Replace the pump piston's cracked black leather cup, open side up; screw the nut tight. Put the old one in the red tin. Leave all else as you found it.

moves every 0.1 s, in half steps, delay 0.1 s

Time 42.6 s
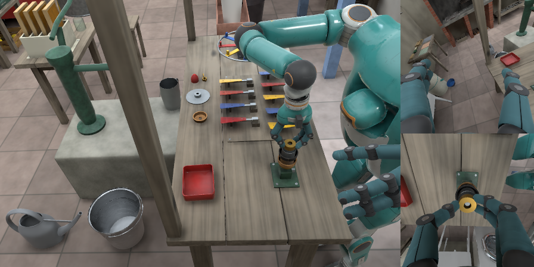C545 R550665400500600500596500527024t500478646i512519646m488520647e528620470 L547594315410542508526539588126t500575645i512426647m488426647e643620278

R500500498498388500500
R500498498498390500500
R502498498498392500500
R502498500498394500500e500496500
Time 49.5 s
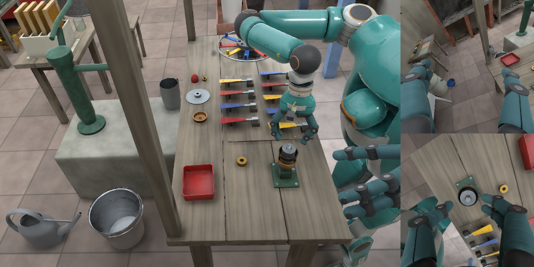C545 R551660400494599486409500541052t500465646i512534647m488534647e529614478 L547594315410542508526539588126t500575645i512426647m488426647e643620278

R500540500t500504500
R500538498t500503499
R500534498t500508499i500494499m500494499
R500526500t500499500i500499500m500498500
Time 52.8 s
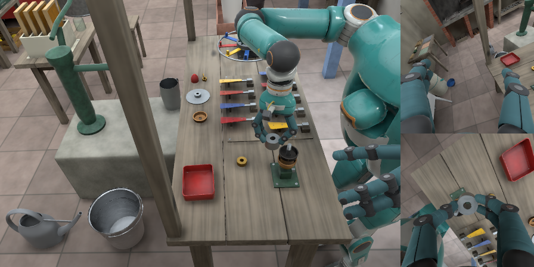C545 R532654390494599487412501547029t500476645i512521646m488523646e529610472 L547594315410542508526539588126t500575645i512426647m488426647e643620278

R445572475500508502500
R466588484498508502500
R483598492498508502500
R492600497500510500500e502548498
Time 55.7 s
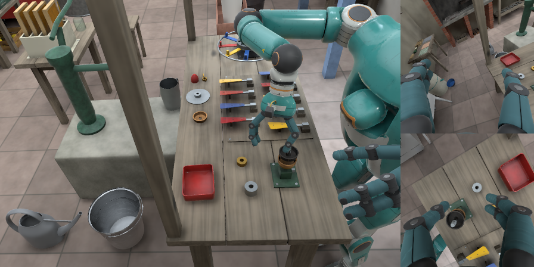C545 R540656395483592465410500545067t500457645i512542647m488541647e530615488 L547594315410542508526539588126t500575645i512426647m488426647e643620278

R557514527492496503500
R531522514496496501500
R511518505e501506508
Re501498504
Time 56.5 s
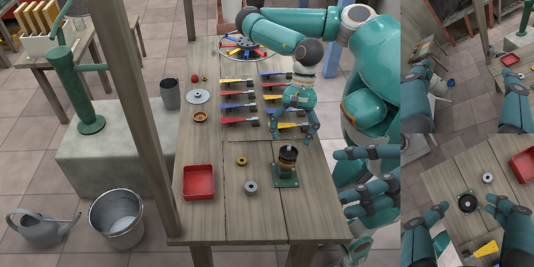C545 R551660400482589459409500542067t500457645i512542647m488541647e531617492 L547594315410542508526539588126t500575645i512426647m488426647e643620278

hold
R500524500t500503500i500498500m500498500
R500548500t500510499i500493499m500493499
R502558500t500504500i500497500m500497500
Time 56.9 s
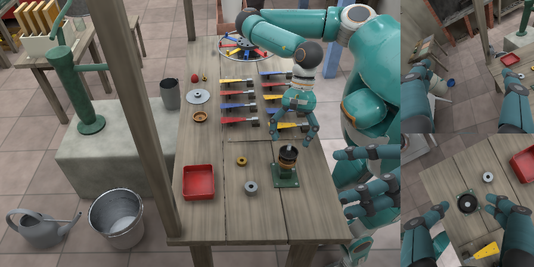C545 R551665400482589459409500542062t500460645i512540646m488539646e531620492 L547594315410542508526539588126t500575645i512426647m488426647e643620278

R502556500t500511498i500491499m500491499
R500546500t500497501i500501501m500501501
R500534500
R500520500t500494501
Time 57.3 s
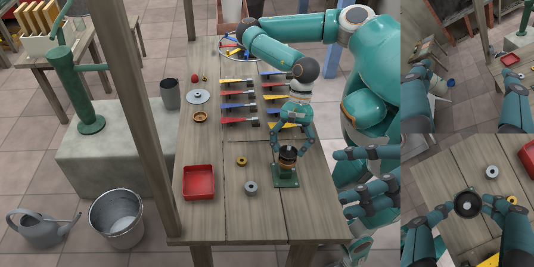C545 R551675400482589459409500541057t500463645i512537647m488536647e531628493 L547594315410542508526539588126t500575645i512426647m488426647e643620278

Ri500502500m500502500
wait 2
Rt500504500i500496500m500495500
Rt500505500i500495500
Rt500505500i500495500m500495500
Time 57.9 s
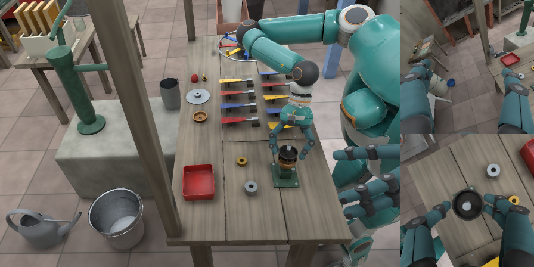C545 R551676400482589459409500541055t500463646i512536647m488535647e531628493 L547594315410542508526539588126t500575645i512426647m488426647e643620278

Rt500505500i500495500m500495500
Rt500505500i500495500m500495500
Rt500500499i500499500m500499500
Rt500503499i500497499m500497499
Rt500507499i500495499m500495499
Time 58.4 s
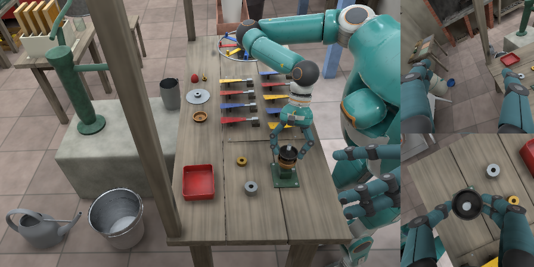C545 R551676400482589459409500541051t500465645i512533647m488533647e531628493 L547594315410542508526539588126t500575645i512426647m488426647e643620278

R500498500t500508499
R500490500i500495499m500495499
R500480500t500507499e496480500
R500468500m500494499
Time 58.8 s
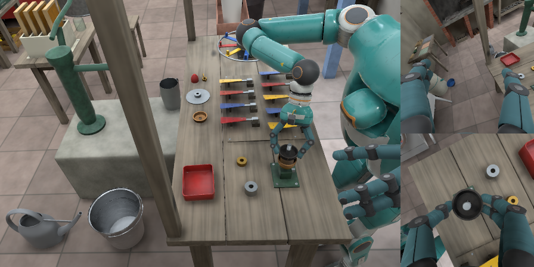C545 R551674400482589459409500542048t500467645i512532647m488532647e531626493 L547594316410542508526539588126t500575645i512426647m488426647e643620278

R500460500i500495499
R500452500
R500448500
R500448500
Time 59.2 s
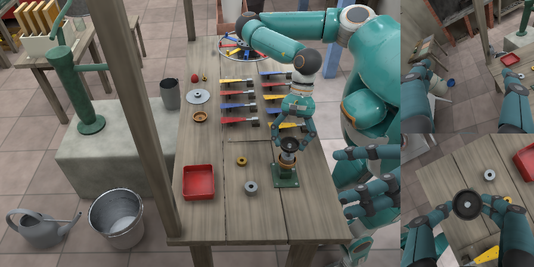C545 R551664400482589459409500542048t500467645i512532646m488532647e531620492 L547594315410542508526539588126t500575645i512426647m488426647e643620278

R494450499
R468458498500506500500
R440470495500514500500
R416488492502518498500
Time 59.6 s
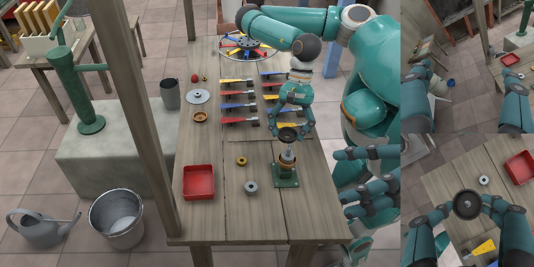C545 R544655400480589460411500546048t500467645i512532646m488532647e531614493 L547594315410542508526539588126t500575645i512426647m488426647e643620278

R399502489502520500500e501498504
R394508491500520500500e500502502
R394508491500520500500e499506496
R394516491500520500500e496512487
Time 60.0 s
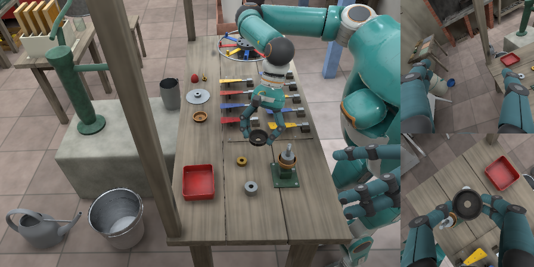C545 R522656398475590465419501559048t500467645i512532646m488532647e531615493 L547594315410542508526539588126t500575645i512426647m488426647e643620278

R396522491500520502500e496512483
R400536492500520502500e495520479
R404542490500520502500
R408558491500522502500
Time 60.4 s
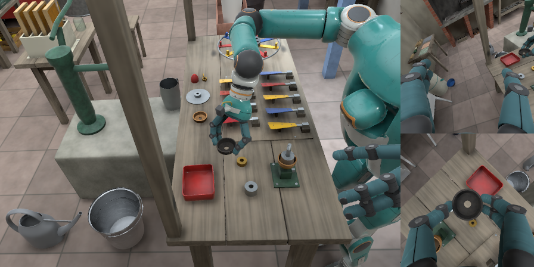C545 R500662396470590469429500570048t500467645i512532646m488532647e530619488 L547594315410542508526539588126t500575645i512426647m488426647e643620278

R416566492500520502500
R426570493498520502500
R436568494498518504500
R454558496498514502500
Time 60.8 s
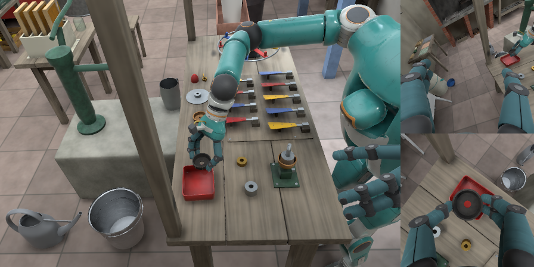C545 R483677395465590473440500580048t500467645i512532646m488532647e529627481 L547594315410542508526539588126t500575645i512426647m488426647e643620278

R470540496500510502500
R484518498
R496506498
Re500494502
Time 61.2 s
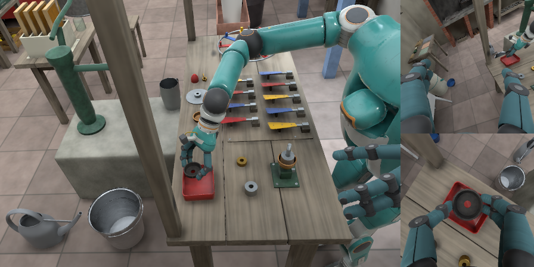C545 R478682394463589475443500582048t500467645i512532646m488532647e529630478 L547593315410542508526539588126t500575645i512426647m488426647e643620278

hold
hold
hold
R509518495505500493500
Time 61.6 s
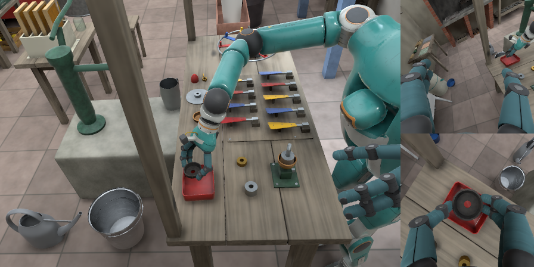C545 R479682394463589474443500582048t500467645i512532646m488532647e529629479 L547594315410542508526539588126t500575645i512426647m488426647e643620278

R515536490508500487500
R516542488508500487500
R511538491507500491500
R507536495
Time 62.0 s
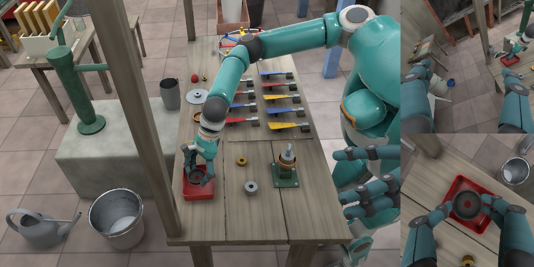C545 R482690392471593480443500582048t500467645i512532646m488532647e529632473 L547594315410542508526539588126t500575645i512426647m488426647e643620278

R502536498
R500534500
R500530502
R502518500
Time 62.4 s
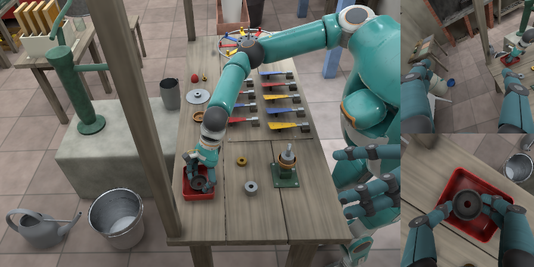C545 R482698392471594480443500582048t500467645i512532646m488532647e530636472 L547594315410542508526539588126t500575645i512426647m488426647e643620278

R502506498
R500502498
R500502500
Rt500505499i500497500m500496500
R500500500t500502500i500499500m500499500
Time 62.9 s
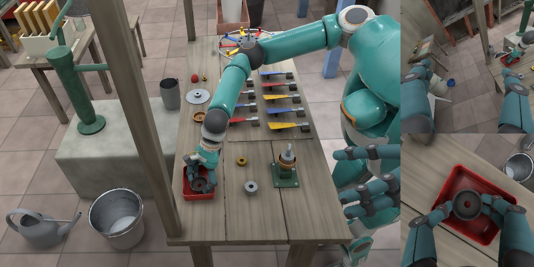C545 R482698392471594480443499582048t500467645i512532646m488532646e530637472 L547594315410542508526539588126t500575645i512426647m488426647e643620278

Rt500499500i500501500m500501500
R500498500t500498500i500502500m500502500
R500494500t500497500i500504500m500504500
R498472500500504498500t500497500m500504500e496478501
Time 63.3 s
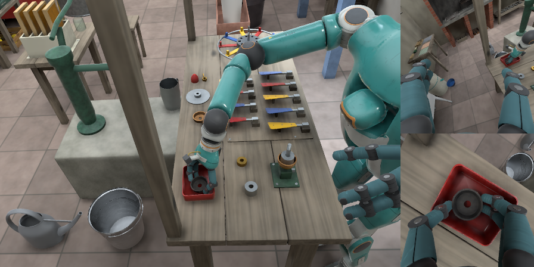C545 R482698392471594480443500582052t500464646i512534647m488534646e530637472 L547594315410542508526539588126t500575645i512426647m488426647e643620278

R498448502500506498500e494466501
R498426514500508498500e494458513
R500416532500510496500i500501500
R501438561500512496500
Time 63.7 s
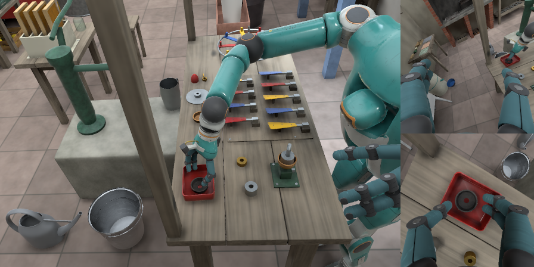C545 R482683395471594482448501586057t500462646i512536647m488536646e529628475 L547593315410542508526539588126t500575645i512426647m488426647e643620278

R501468587502512496500
R502490601502510496500
R499496603500510496500
R499500605500512496500e520488583
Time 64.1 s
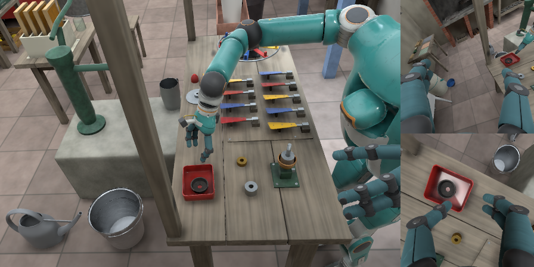C545 R482679416472595485456501590057t500462646i512537647m488536646e531626492 L547594316410542508526539588126t500575645i512426647m488426647e643620278

R501500603502512496500e524484580
R502500601502512496500e527486576
R502502601502512496500e531488572
R499500603502512498500e534486571
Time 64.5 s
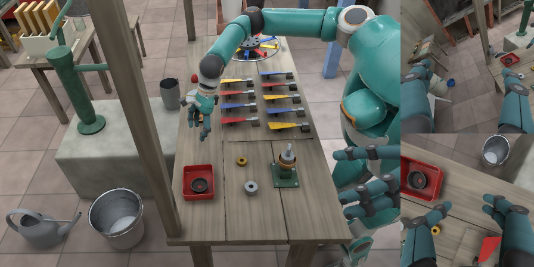C545 R482680438473596489464501593057t500462646i512537647m488536646e537623509 L547594315410542508526539588126t500575645i512426647m488426647e643621278

R499498605502512498500e538482567
R501504603502510496500
R500500599500510498500
R501520591502512496500
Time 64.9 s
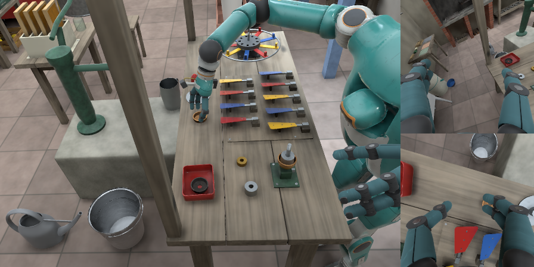C545 R482680461474596492472501596057t500462646i512537647m488536646e546619523 L547593315410542508526539588126t500575645i512426647m488426647e643620278

R501534575502512498500
R501542544502508498500
R500538516500504498500
R500522502500502500500
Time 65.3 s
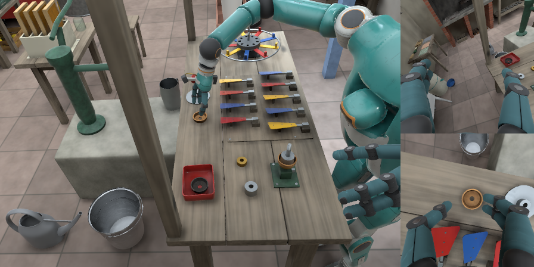C545 R482687472475597494478500598057t500462646i512537647m488536646e550621528 L547594316410542508526539588126t500575645i512426647m488426647e643620278

R500508500
hold
hold
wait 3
R499516508t500498500i500502500m500502500
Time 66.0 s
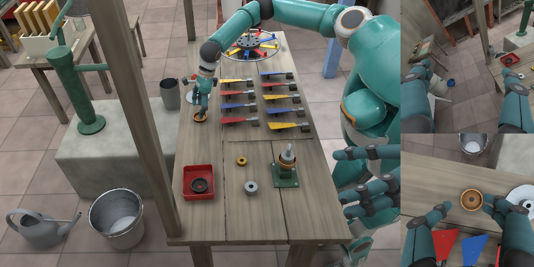C545 R482688472475597494479500598057t500462646i512537647m488536646e550621528 L547594315410542508526539588126t500575645i512426647m488426647e643620278

R498532514
R498540514
R499538508
R500534502
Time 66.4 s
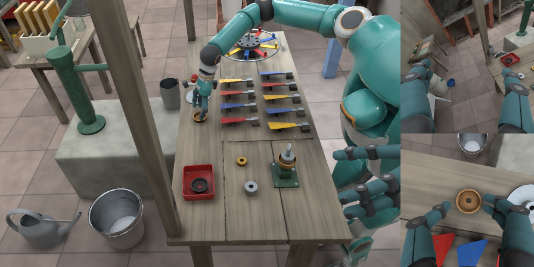C545 R482695474475597494478500598060t500461646i512538647m488538646e550624528 L547594316410542508526539588126t500575645i512426647m488426647e643620278

R500528500e497506496
R500516500
hold
hold
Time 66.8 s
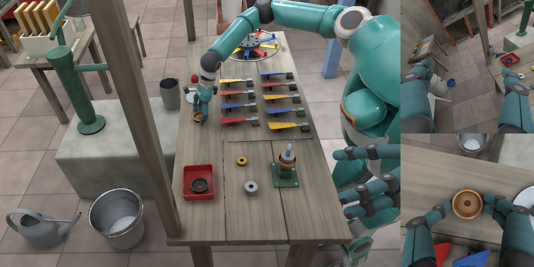C545 R482700474475597494478500598060t500461646i512538647m488538646e550625528 L547593315410542508526539588126t500575645i512426647m488426647e643620278

hold
Rt500504500i500496500m500496500
Rt500505500i500495500m500495500
Rt500505500i500495500
Rt500505500i500495500m500495500
Rt500505500i500495500m500495500
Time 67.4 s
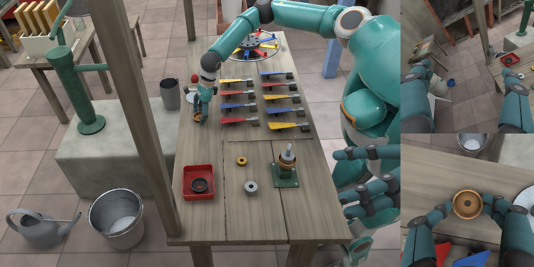C545 R482700474475597494478500598051t500465646i512533647m488533646e550625528 L547594315410542508526539588126t500575645i512426647m488426647e643620278

Rt500501500i500499500m500499500
Rt500504499i500497500m500498500
Rt500506498i500496499m500497499
R500496500t500507498m500496499
R500474500500496500500t500506499i500495499m500495499
R502448496500490498500
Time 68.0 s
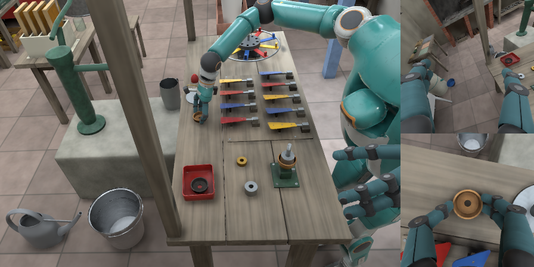C545 R482699474475597494478500598049t500467645i512533647m488533646e550624528 L547594315410542508526539588126t500575645i512426647m488426647e643620278

R509424489500484498500
R516410482500480498500
R521402478502480498500
R523404477502480498500
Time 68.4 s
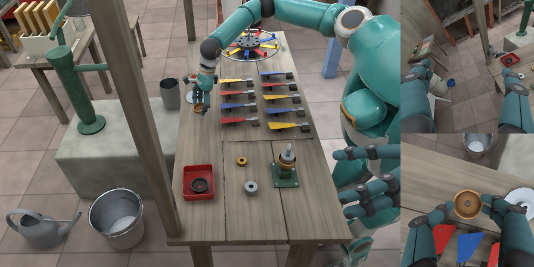C545 R485682472477597492466500594048t500467645i512532646m488532646e551617530 L547593316410542508526539588126t500575645i512426647m488426647e643620278

R526406471500478498500
R531412464500478498500
R544428451500480498500e495470491
R556448440500480498500
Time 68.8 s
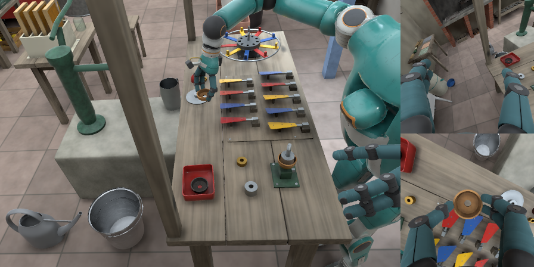C545 R491662464479597489452500588048t500467645i512532646m488532646e551610529 L547594316410542508526539588126t500575645i512426647m488426647e643620278

R565472432500480498500
R568488426498478500500
R570500426498478498500
R570500424500480498500
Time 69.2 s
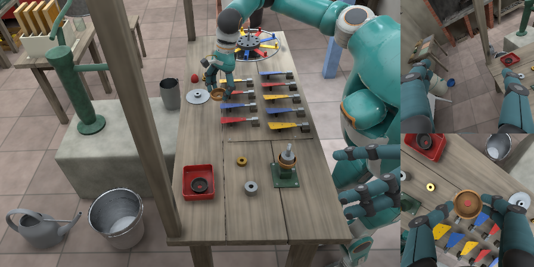C545 R505657449481597486439500579048t500467645i512532646m488532646e547609525 L547594315410542508526539588126t500575645i512426647m488426647e643620278

R570500424500480500500
R568500424498480500500
R568500426498478500500e468502450
R568500426498478500500e468500446
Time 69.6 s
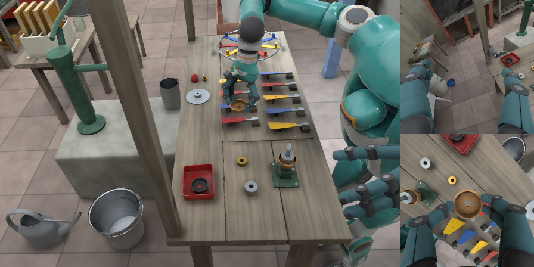C545 R521657433484597483427500569048t500467645i512532646m488532646e540611515 L547594315410542508526539588126t500575645i512426647m488426647e643620278

R570500424498480500500
R570500424498480500500
R570500426500480500500
R568500426500480500500
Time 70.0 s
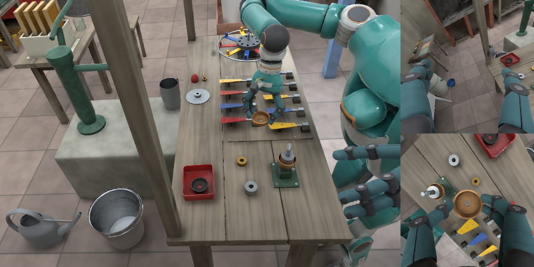C545 R536657416486597480418500557048t500467645i512532646m488532646e533611499 L547594315410542508526539588126t500575645i512426647m488426647e643620278

R565502428498480500500
R558504437496482500500
R542516457498486500500
R521526480498490500500
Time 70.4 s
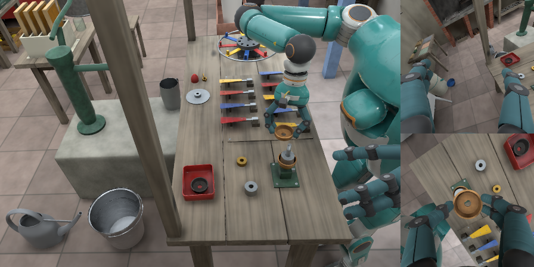C545 R549657401489597477410500544048t500467645i512532646m488532646e529613483 L547594315410542508526539588126t500575645i512426647m488426647e643620278

R507518493
hold
hold
hold
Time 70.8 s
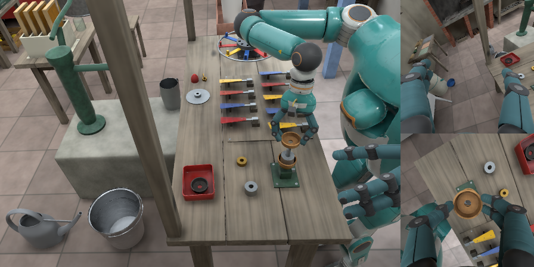C545 R551661400490597476409500542048t500467645i512532646m488532646e529615483 L547594315410542508526539588126t500575645i512426647m488426647e643620278

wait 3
R498502500
hold
R498504500
R500506500
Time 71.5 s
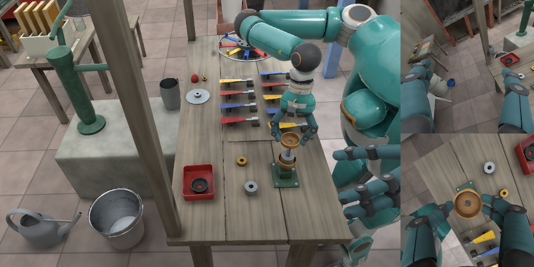C545 R551661400490597476409500542048t500467645i512532646m488532646e529615483 L547594315410542508526539588126t500575645i512426647m488426647e643620278

R500508500
R500508500
R500510500
R500512500
